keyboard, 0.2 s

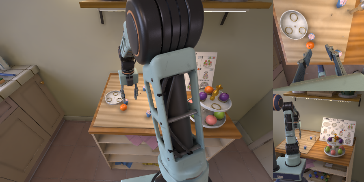R -41 496 493, 1 100 0, 97 -1 24, 59. Base. Camera 620, 0 67 74, 100 0 0

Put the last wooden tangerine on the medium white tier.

> a29 f19
